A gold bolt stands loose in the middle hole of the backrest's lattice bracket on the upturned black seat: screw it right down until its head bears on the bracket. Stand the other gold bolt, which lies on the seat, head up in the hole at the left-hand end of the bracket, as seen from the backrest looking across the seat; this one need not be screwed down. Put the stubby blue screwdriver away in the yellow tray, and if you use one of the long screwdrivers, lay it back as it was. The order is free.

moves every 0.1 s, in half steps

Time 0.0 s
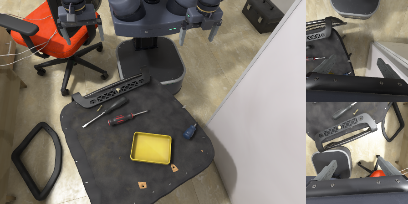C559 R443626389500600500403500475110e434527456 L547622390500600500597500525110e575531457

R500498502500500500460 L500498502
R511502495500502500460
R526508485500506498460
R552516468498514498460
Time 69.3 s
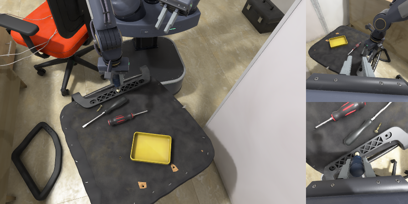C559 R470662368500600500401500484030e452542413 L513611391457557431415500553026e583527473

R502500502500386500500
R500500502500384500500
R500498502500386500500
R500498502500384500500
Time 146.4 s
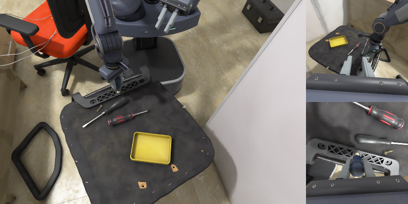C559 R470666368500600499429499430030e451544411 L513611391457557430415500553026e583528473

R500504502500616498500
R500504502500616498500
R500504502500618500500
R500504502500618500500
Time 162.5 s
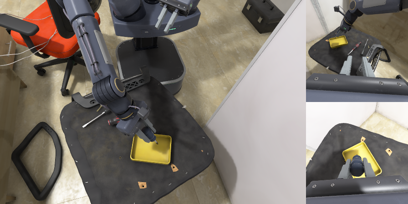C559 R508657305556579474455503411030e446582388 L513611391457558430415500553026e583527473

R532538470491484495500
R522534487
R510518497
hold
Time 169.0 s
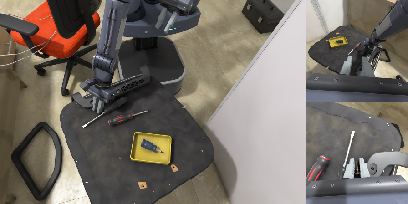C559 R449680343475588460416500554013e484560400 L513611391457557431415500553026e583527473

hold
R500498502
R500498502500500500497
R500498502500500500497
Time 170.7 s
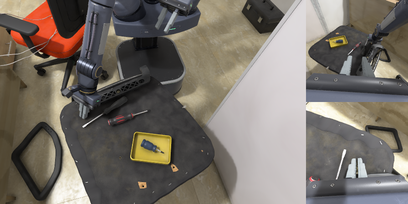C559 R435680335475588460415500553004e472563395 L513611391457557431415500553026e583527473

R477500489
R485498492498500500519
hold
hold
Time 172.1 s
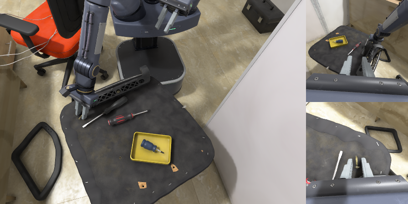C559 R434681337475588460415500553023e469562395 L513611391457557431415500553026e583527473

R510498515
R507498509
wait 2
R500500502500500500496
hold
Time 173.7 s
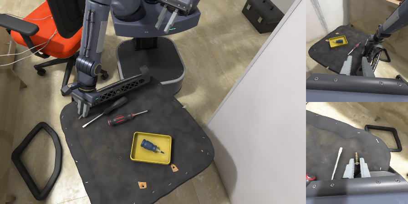C559 R435681339475588460415500553014e470561396 L513611391457557431415500553026e583527473

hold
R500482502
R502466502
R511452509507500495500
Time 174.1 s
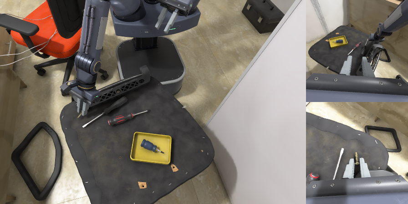C559 R436676339476589460415500553015e471559398 L513611391457557431415500553026e583527473

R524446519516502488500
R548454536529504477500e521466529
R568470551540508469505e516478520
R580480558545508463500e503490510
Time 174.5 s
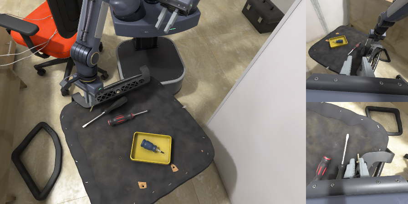C559 R447668347491598482418503557010e474552404 L513611391457557431415500553026e583527473

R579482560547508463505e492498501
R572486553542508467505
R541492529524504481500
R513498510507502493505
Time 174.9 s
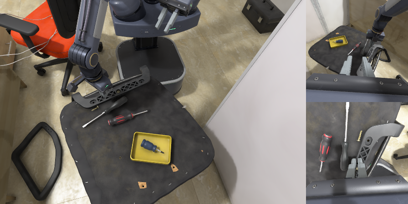C559 R458666355509599506421504561005e472551404 L513611391457557431415500553026e583527473

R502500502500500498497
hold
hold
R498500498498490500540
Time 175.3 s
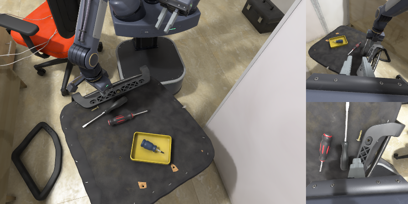C559 R458666355510599505420504560000e472551403 L513611391457557431415500553026e583527473

R493504495498478502540
R485508490496462503540
R482512486496446503540
R480514481494436503528
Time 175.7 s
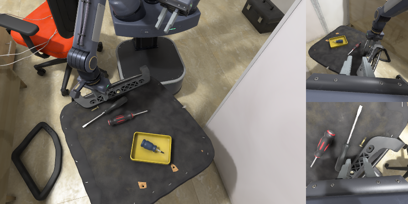C559 R455668353506600505405504532039e469553402 L513611391457557431415500553026e583527473

R478514481494434503500
R478514481494434503500
R478516481494434503500
R478516479494434503500
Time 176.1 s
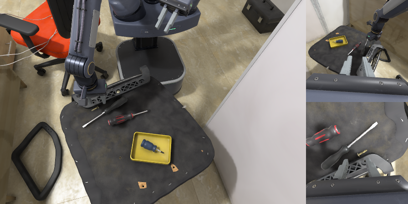C559 R450672348502600503401503484046e463556399 L513611391457557431415500553026e583527473

R480512481494440503500
R484508486496454503500
R491506491498470502500
R497502496498484500500
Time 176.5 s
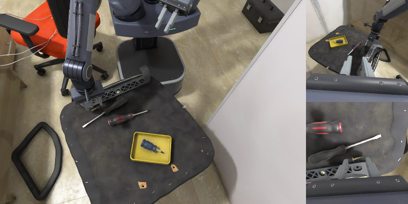C559 R448674345500600501411500455046e459558398 L513611391457557431415500553026e583527473

hold
hold
hold
R500506502500498500500
R502514502500494500500
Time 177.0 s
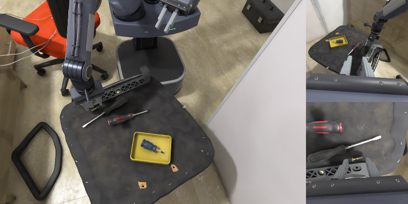C559 R447674345500600500412500453046e458558398 L513611391457557431415500553026e583527473

R502522502500492500500e507516489
R502524502500492500500e507518489
R502524502500494502500e503518488
R500520502e499514492
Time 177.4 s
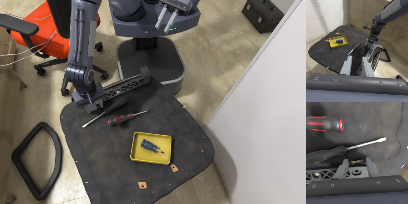C559 R447680345500600500414500449046e459562395 L513611391457558431415500553026e583528473

R500512500e499510494
R500508500e498508496
Re500504498
hold
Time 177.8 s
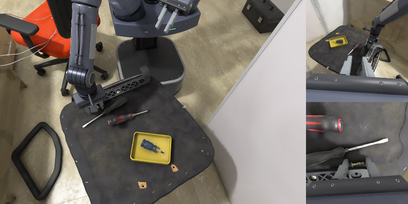C559 R447682345500600500414500449046e459563395 L513611391457558431415500553026e583528473

R500498502500500500497
hold
hold
R500498502498500500497
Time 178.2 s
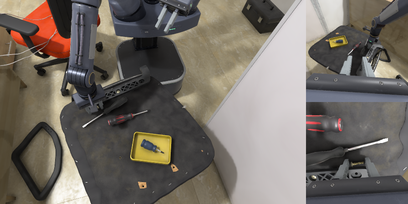C559 R447682345500600500414500449040e459563395 L513611391457557431415500553026e583528473

hold
R502498502500500500497
hold
R500498500500500500497
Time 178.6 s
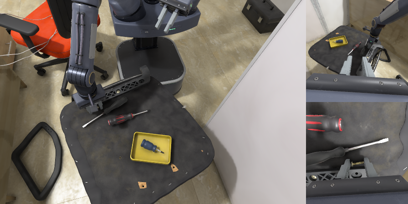C559 R448682345500600500414500449034e459563395 L513611391457557431415500553026e583528473

hold
R500500502500500500497
R502498502
R502498502500500500497
hold
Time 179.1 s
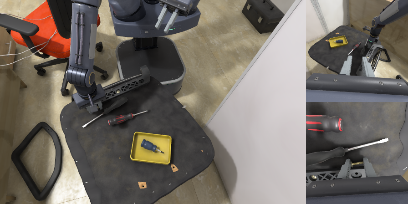C559 R448682345500600500414500449033e459563395 L513611391457557431415500553026e583528473

hold
R493494495
R485488488500498500500
R474488479500490500500
R467492472500482500500
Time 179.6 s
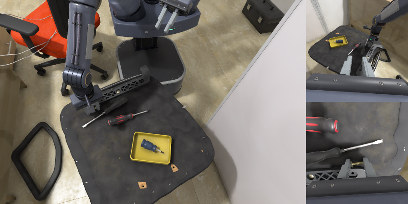C559 R445680343500600500416500446033e457564394 L513611391457557431415500553026e583528473

R459496469500476500500
R461498469498476500500
R467502476498482500500
R476506483500490500500
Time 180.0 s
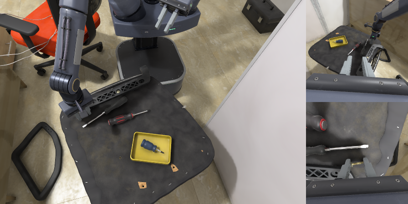C559 R437680336500600500425500434033e451568393 L513611391457558431415500553026e583528473

R485508488
R493504493500498500512
hold
hold
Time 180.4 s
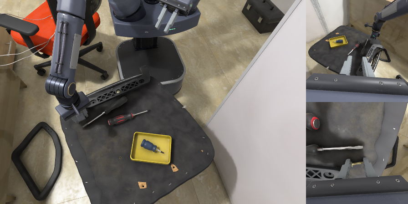C559 R434682335500600500427501432033e449571391 L513611391457558431415500553026e583528473

hold
hold
hold
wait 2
R500486502
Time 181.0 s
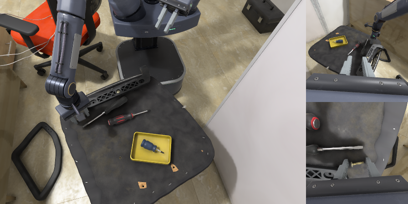C559 R434682335500600500427500432045e449571391 L513611391457558431415500553026e583528473

R500476502498504500497
R502470500494518501500
R504474500490534501500
R504482502484552500500
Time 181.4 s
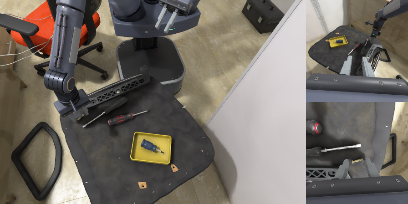C559 R435677335500600496419498442042e451566394 L513611391457557431415500553026e583528473

R502490502480564502497
R504496502480570502500e543478507
R504496502480570502497
R502496504480570502500
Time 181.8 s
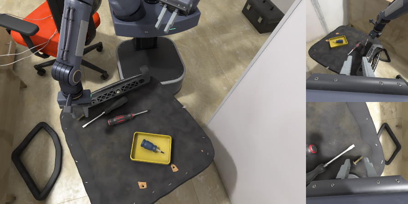C559 R435676335494598483401492488036e458561396 L513611391457557431415500553026e583527473

R502494504478570501497
R502494504478570501500
R501496506480570502497
R501496506480570500500
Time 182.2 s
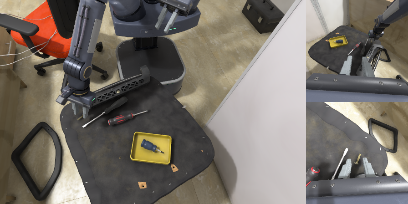C559 R435675336482595474408493540030e471561396 L513611391457558431415500553026e583527473

R501496506480566500497
R500496504484552502500
R500496504490534501496
R500496504494516501500
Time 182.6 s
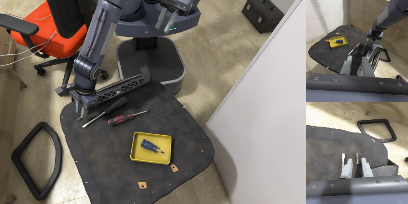C559 R435675336471592472430500572023e484564397 L513611391457558431415500553026e583527473

R500498502
R500500502500500500500
hold
hold
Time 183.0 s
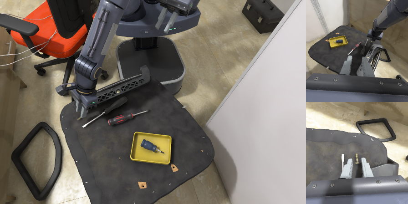C559 R435675337470591472432500573023e485565397 L513611391457557431415500553026e583527473

R500506500
R500516502
R500524502500502500500
R498524502
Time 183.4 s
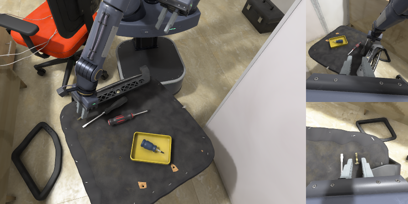C559 R435678337470591473432500574023e485567396 L513611391457557431415500553026e583527473

R500518500
R500510502
R500504502
R500500502
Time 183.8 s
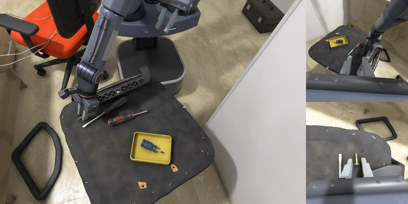C559 R435681337470591473432500574023e484569394 L513611391457557431415500553026e583527473

hold
R500498500500500500496
hold
R500498502
hold
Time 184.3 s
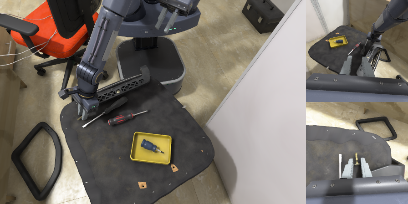C559 R435681337470591473432500574019e484569394 L513611391457557431415500553026e583527473

R500498502500500500496
hold
R500498500500500500496
hold
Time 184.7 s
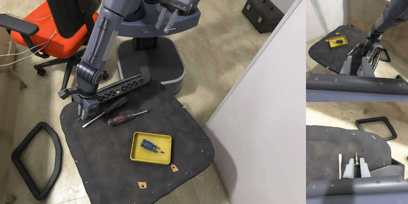C559 R435681336470591473432500574015e484569394 L513611391457557431415500553026e583527473

R500498502500500500496
R500498502500500500505
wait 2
R500488502
R502476502
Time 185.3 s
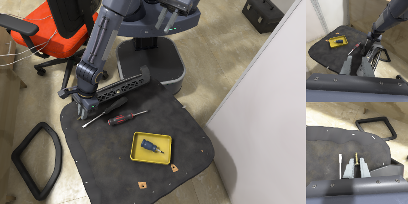C559 R435679337470591473432500574014e484568395 L513611391457558431415500553026e583527473

R505458505500500498500
R513448508505500495500e508468521
R534452518514502482500e498466520
R557466531524504471500
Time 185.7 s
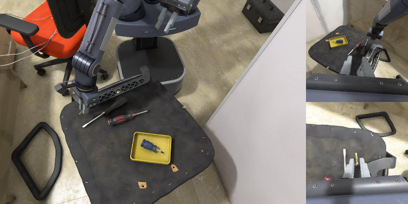C559 R440670339478595479433501574014e485562399 L513611391457557430415500553026e583527473

R570478539531504463500
R579482544533504458500
R581482548534504456500
R580484552536504454500
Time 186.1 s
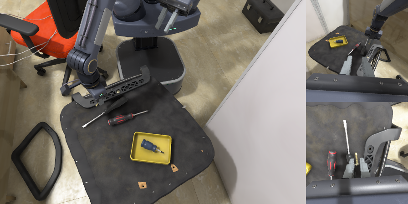C559 R456667348507600503436502577014e478557400 L513611391457557431415500553026e583527473

R576488553536504456500
R576490557536506456500
R573494563536506456500e470518484
R571498567536504454500e470524480
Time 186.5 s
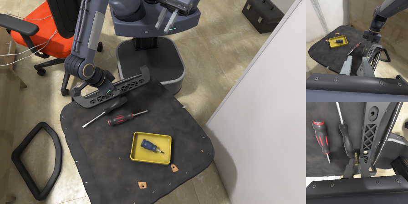C559 R472665361538589526439502579014e471558398 L513611391457557431415500553026e583527473

R566500568536504454500e468530478
R564502570534504456500
R560504570533504458500
R555506563531504461500
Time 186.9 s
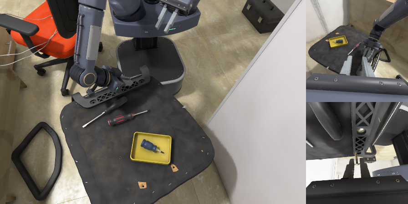C559 R485666375563564544442501581014e465564394 L513611391457557431415500553026e583528473

R535516541521504474500
R518524520510502487500
R505516507
hold
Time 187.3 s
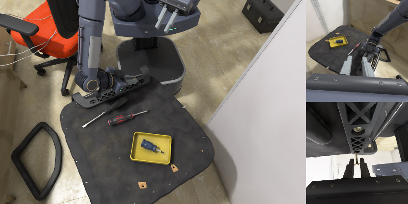C559 R488669379569555548443500582014e462571390 L513611391457557431415500553026e583528473

R500500502500500500500
hold
hold
R505498505
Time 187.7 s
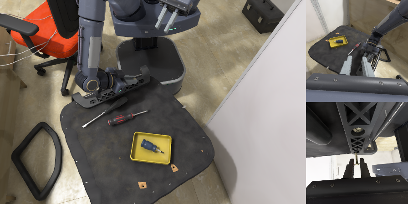C559 R488669379569555548443500582014e462571390 L513611391457557431415500553026e583528473

R511500509
R522502517
R530504522502500500500
R532506522
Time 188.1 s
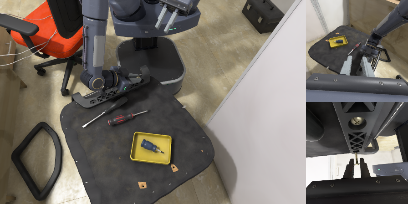C559 R493670382569554548443499582014e464570391 L513611391457557431415500553026e583528473

R526508519
R517510512
R505512505
hold
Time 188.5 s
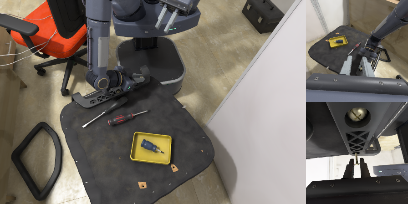C559 R496673384569554548443499582014e466571390 L513611391457557431415500553026e583528473

hold
R500498502
hold
R500500502
R500502500
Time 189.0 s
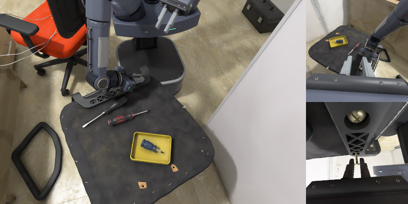C559 R496673384569554548443499582014e466571390 L513611391457557431415500553026e583528473

R500504500e508506497
R500504502
R502506502
R502508502
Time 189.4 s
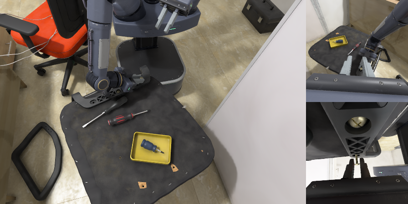C559 R496674384569554548443499582014e467572390 L513611391457557431415500553026e583527473

R500508502
R500508500
R500508500
R500508502
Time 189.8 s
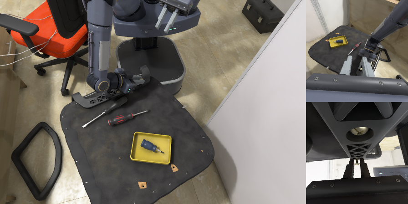C559 R496676384569554548443500582015e467574389 L513611391457557431415500553026e583527473

R500498502
hold
hold
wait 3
R500498502500500500514
